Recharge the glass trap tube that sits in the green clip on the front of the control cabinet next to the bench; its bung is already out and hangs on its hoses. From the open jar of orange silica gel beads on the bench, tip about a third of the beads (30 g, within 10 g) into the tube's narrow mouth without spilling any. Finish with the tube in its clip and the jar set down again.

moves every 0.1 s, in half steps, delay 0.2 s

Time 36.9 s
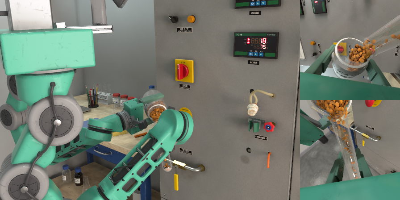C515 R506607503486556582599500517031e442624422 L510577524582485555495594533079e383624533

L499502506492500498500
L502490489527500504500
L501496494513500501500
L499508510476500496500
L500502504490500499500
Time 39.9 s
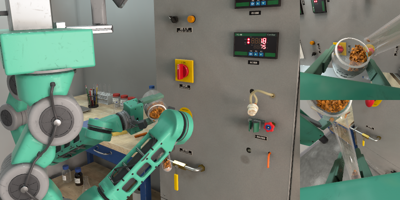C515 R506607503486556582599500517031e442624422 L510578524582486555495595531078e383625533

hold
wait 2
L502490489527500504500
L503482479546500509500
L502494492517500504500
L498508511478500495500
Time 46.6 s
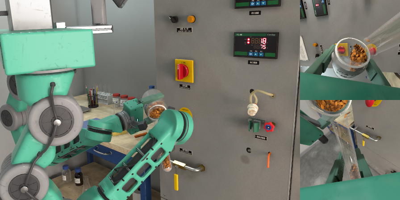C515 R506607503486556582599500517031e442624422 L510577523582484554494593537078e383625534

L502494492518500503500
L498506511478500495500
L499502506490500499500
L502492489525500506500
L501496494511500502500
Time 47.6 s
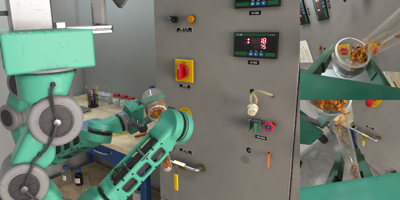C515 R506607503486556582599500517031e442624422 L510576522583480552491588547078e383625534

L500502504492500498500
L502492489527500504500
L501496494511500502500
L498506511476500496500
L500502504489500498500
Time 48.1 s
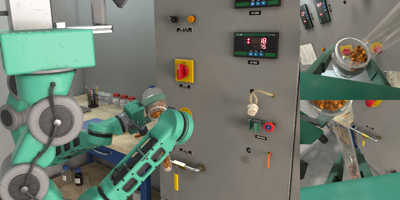C515 R506607503486556582599500517031e442624422 L510575521583477550491584554078e382625534

L501492487524500504500
L501498494511500502500
L497508514473500496500
L497510518462500493500
hold
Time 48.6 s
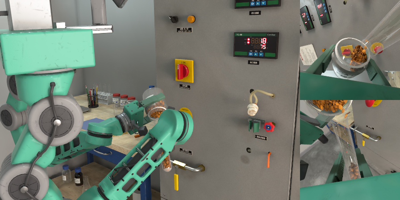C515 R506607503486556582599500517031e442624422 L510576521583478551491586550078e382625534

hold
hold
hold
hold
hold
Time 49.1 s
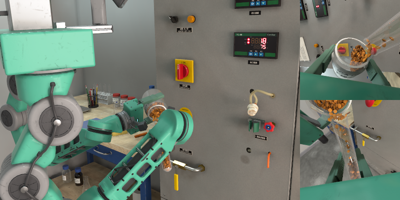C515 R506607503486556582599500517031e442624422 L510577523583483554494592538078e383625533

hold
hold
hold
hold
hold
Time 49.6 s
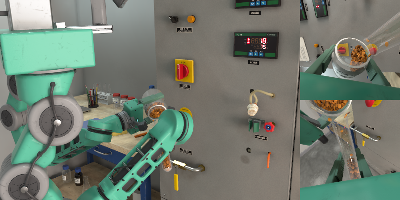C515 R506607503486556582599500517031e442624422 L510577523583483554494592538078e383625533

hold
hold
hold
L499502503494500499500
L499504506489500498500
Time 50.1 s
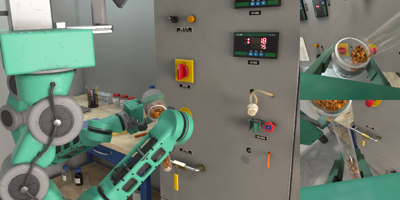C515 R506607503486556582599500517031e442624422 L510577523583483554494592538078e383625534

L499508510479500497500
L499512513471500495500
L498514515464500495500
R503500501503500501500 L498514515461500494500
R510500501506500501500 L497514514461500494500
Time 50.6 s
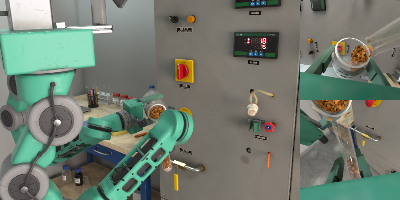C515 R506607503486556582599500517031e442624422 L509578525582490556496597523078e384625533

R522498498511498502500 L499514513460500492500
R544494495519498504500 L497514514461500494500
R567494493528498506500 L498512515461500494500
R580494492533498507500 L498510515461500494500
R585492491535498506500 L498510515461498494500
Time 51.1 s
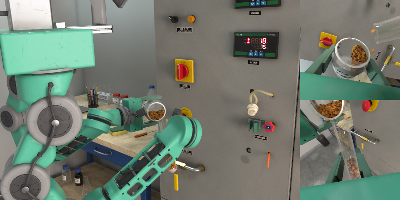C515 R512607502484547587598500518031e444625423 L509582528582505557502599490078e384625532

R586490490538498507500 L498508515460498492500
R587490488538498507500 L497508518460500492500
R587492488538498507500 L497510518461500494500
R585492489536496508500 L497510521461500494500
R587492488536496508500 L497510521461500494500
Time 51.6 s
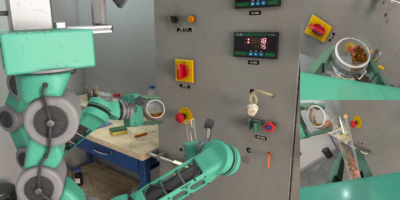C515 R533605500479518596598500521031e456626425 L508585532583519553507590457078e384625532

R587490488538498507500 L496510524461498491500
R590490493537500503500 L494514520463496490500
R594492499537500498500 L492520514463492490500
R597490512534500490500 L495524510462492489500
R597492522530502483500 L496524509462490489500
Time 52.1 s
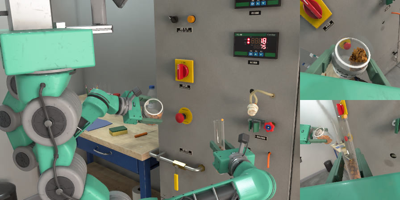C515 R554603497476486596597498524031e474623426 L507588537584530546514570430078e381624532

R587492533525504479500 L496524512462490489500
R576494535522506482500 L495522510463492490500
R557494535515504486500 L495522510463492490500
R540498534510504489500 L492524510463492490500
R531498530507508496500 L492524510462492489500
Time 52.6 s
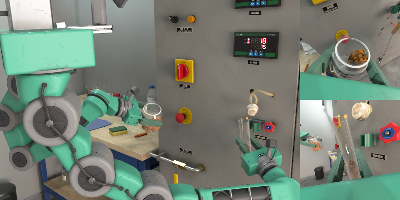C515 R576601502475467591596480519031e497611430 L506593540583536542525543413078e378624532

R529498524507516500500 L494522509462492489500
R527498516506526506500 L494520509463490490500
R530494517504532510500 L498518511466492491500
R532490517503536512500 L502514511474494493500
R537488517502536515500 L505508508484496494500
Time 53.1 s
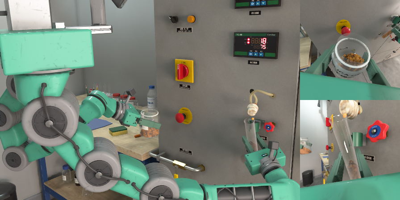C515 R582601507486462591597477505031e502607433 L503599541584542536534511407078e372623532

R537486517501538516500 L506502506492498495500
R535484518500536514500
R533482522500536512500
R532482520502536511500
R531484516502538511500 L508496502500500500500
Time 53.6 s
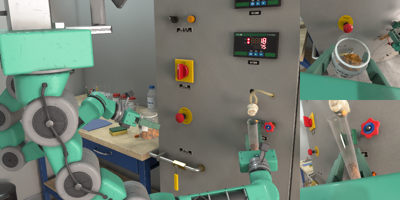C515 R587602508518462591596488476031e486618432 L503601542584542533537500407078e370623531

R523492507500538512500 L504498500
R526492507500536514500
R525492506499536513500
R520494506497534514500
R515496505496532512500
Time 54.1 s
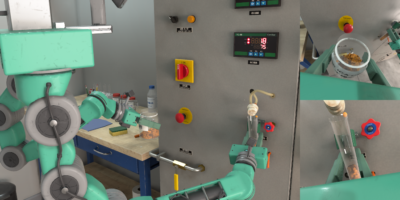C515 R590601511548465581585496448031e472624431 L503601543584543533537500407078e370623531

R511496502496524509500
R507496500499516506500
hold
hold
hold
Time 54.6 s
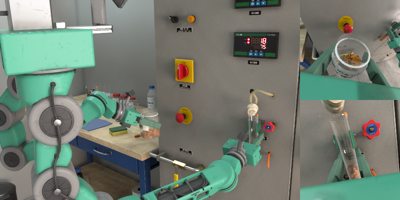C515 R592601511566472570572499431030e464626431 L504601543584542533537500407078e370623531

hold
hold
R501496502496500505500
R500498500492500510500
R499498498489500512500
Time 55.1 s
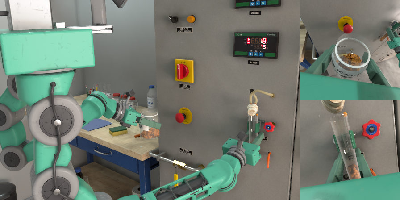C515 R592601511567472569572500431030e463626431 L504601543584542533537500407078e370623531

R499496498489500512500
R501490497
R502486499497500502500
R503484501
hold
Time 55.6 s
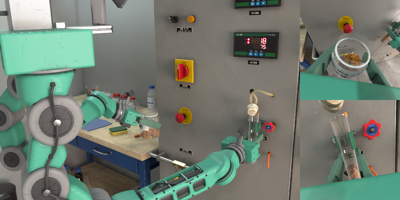C515 R592602510569485571572500431030e461622430 L504601543584542533537500407078e370623531

hold
hold
hold
R503494501500500500519
hold
hold
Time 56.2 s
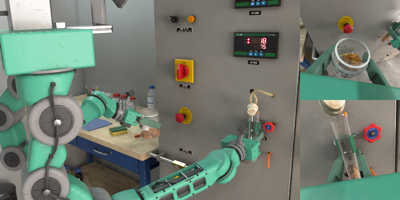C515 R592601510569484571572500431030e462622430 L504601543584542533537500407078e370623531

hold
hold
hold
hold
hold
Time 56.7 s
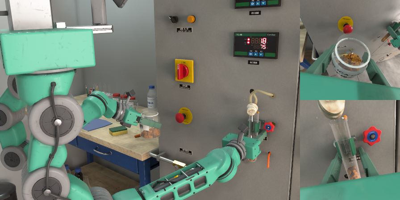C515 R592599510568484571572500431049e462621430 L504601543584542533537500407078e370623531

R495502496 L499502503500504500500
R489502490 L494506506500512500500
R476502477 L489512512500520500500
R463502464 L484514515500530500500
R445498454498500501520 L481518519500536500500
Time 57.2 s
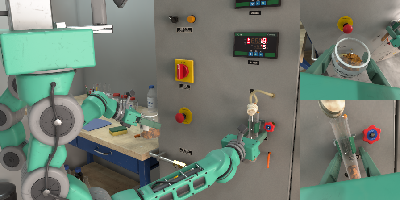C515 R591600510569484571572500431050e461622430 L504602543585542530534500406078e368623530

R429490455496500505500 L478518521500538500500
R415480459494500506500 L478520521500538500500
R407472462493500507500 L478518521500538500500
R401468463491500508500 L480516517500534500500
R400468466490500511500 L484510512502528499500
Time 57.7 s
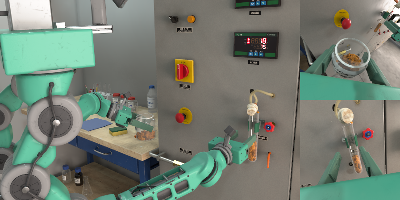C515 R577599500569488571572500430057e446622423 L499606548590543505506500400078e361620519

R399470467490500511500 L490506506502518499500
R399470467489500509500e409478468 Le510500496
R403470467491500508500e414488469 Le502496499
R411472469493500507500 L500502500
R430478476494498506500
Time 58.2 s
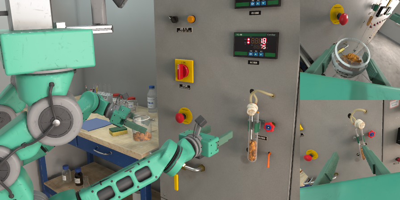C515 R553591491570499571571500430070e422614415 L496608551590542487486501401078e367621512

R451484486496498505500
R474492493
R489496498498500501500
L500498500500502500500
hold
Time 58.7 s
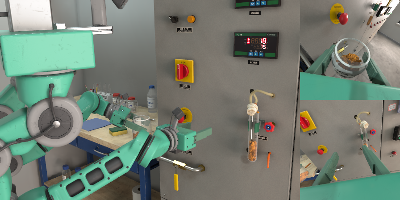C515 R538586486570506571572500430070e408610410 L496609551590542487486500401078e366621512

hold
hold
hold
B500503501
B499510504
B498520509
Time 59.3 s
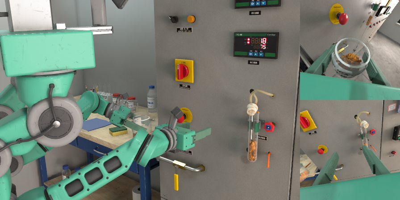C515 R537586486570507571571500430070e408610410 L496608551590542487485500401078e367621512

B498530514
L498500504 B497540519
B496549522
B495556525
B495563528
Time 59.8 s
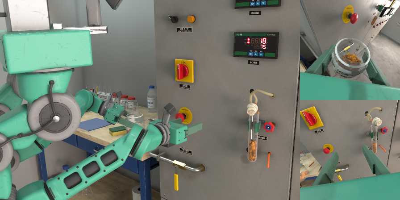C515 R531586500567507574574500433070e404610420 L487608564590542490489500401078e359621520

B494567530
B494569531
B493571533
B494569532
B494567531
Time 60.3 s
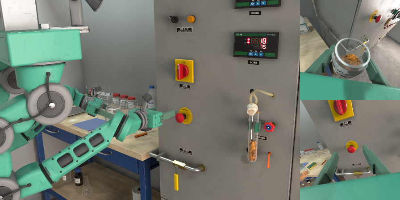C515 R510586539559506580581500441070e392610446 L460608598591542499499500400078e337621542

B494564529
B495559527
B496551523
B496542519
B497534516
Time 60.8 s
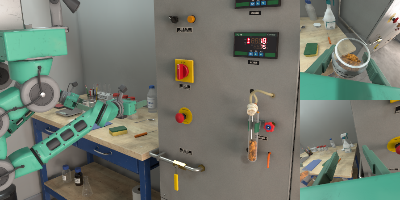C515 R483587578550506586587500450070e377610473 L426608631590542509510500400078e312621562

B498524511
B499513506
R503498498 B502505502
B509503501
B519505501
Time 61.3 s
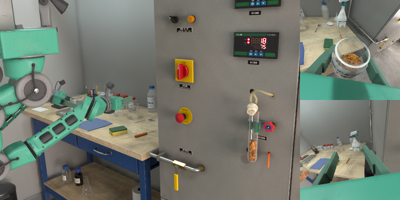C515 R469587595546506589589500454070e368610484 L410608646590542514515501401078e299621570

B530510502
B541513502
B550516503
B556518503
B561520504
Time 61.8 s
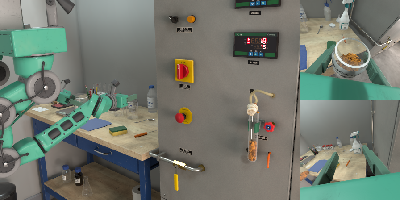C515 R475586606545507589589500455070e375610495 L415609656589542514516500401078e304621580

B564521504
B565521504
B565521504
B562520504
B558518503
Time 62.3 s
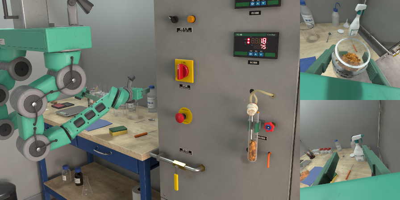C515 R490586637544507590590500456070e391610525 L430609686589542515517500401078e320621609

B552516503
B543514502
B534511502
B524508501
B513504501
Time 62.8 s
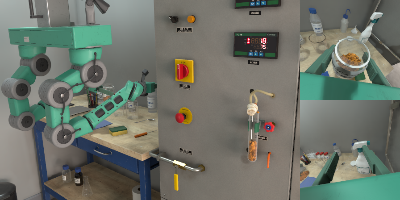C515 R504586666543506590590500457070e406610552 L443608714589542516518501402078e334621635

hold
hold
hold
hold
hold
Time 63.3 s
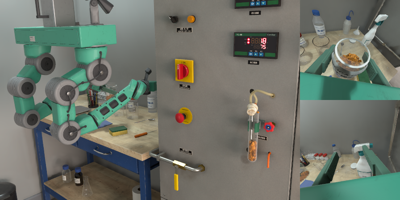C515 R506586672542507590590500457070e409610558 L446609720589542517518500402078e337621641

hold
hold
L510500505500498500500
L523502514500494500500
L548504527500486500500
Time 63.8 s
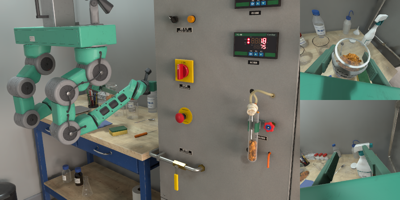C515 R506586672542506590590500457070e409610558 L446609720589542517518500402078e337621641

L568506537500480500500
L588508546500476500500
L597506552499472498500
L601506554499472498500
L604506555499470498500
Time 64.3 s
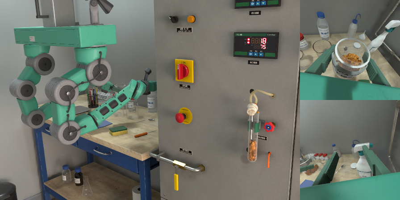C515 R506586672543507590590500457070e409610558 L461610728586543529532500405078e341624652

L604506555500470500500
L603506553500470500500
L601508554500470500500
L601510554499472498500
L596512555499472498500
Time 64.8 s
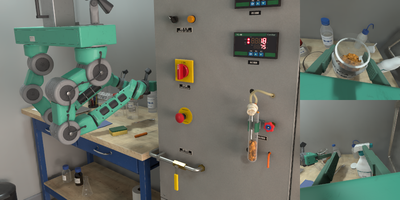C515 R506586672543506590590500457070e409610558 L486612742576543549554499416079e360625668

L594516554500474500500
L585524552500478500500
L577536551500482500500
L565548551500488500500
L558560551500492500500
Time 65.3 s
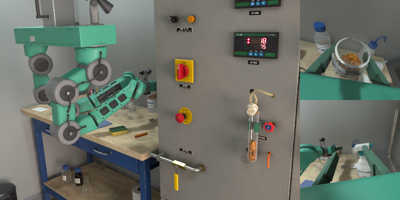C515 R507586672543506590590500457070e409610558 L509617755564543563571499429079e384620677

L550568549
L544576548
L542578547
L537576543
L528574532
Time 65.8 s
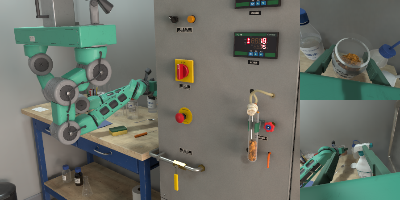C515 R506586672543506590590500457070e409610558 L522632766561543567574499433078e397614684

L516570521
L506560510
L502548506
L500534504
L501522502
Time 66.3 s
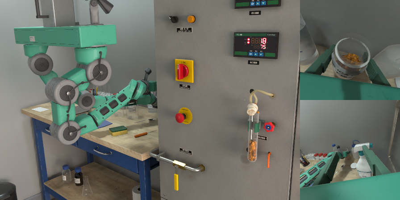C515 R506586672543507590590500457070e409610558 L527648772561543567574499433078e404611689

L500510500
hold
hold
hold
L500500500500500500500
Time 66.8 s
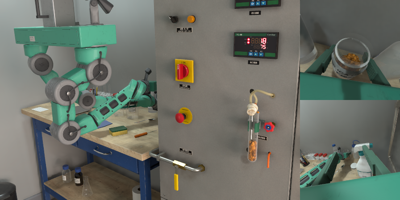C515 R507586672542506590590500457070e409610558 L527651773561542567574499433078e405610689

hold
hold
hold
L500500500500500500517
hold
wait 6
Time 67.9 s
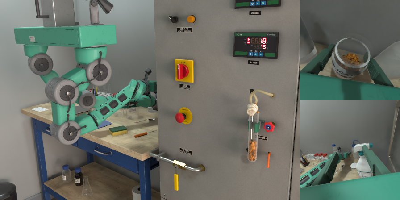C515 R507586672542506590590500457070e409610558 L527651773561542567574499433092e405610689

L498500497
L492500491
L483496480
L471486469
L463474460
L457466454
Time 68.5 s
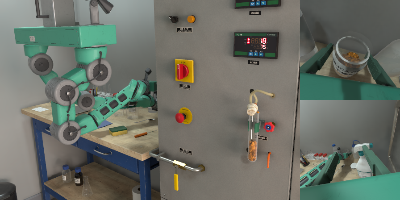C515 R507586672542506590591500457070e409610558 L526651771561542567574499433095e403612688

L453458449
L451448446
L447438443
L447432443
L449432445
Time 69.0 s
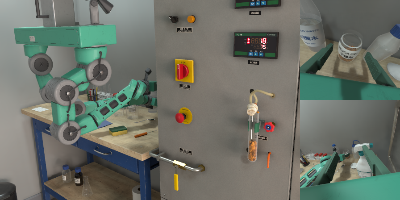C515 R507586672542506590591500458070e409610558 L515642759561542567574499433095e390620680

L455438451
L464450461
L476466473
L486480485
hold
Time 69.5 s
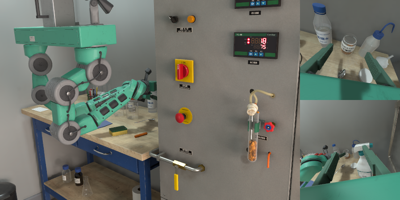C515 R506586672542507590591500458070e409610558 L504627747561542567574499432095e378623673

L499498498
hold
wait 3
L502500499
hold
hold
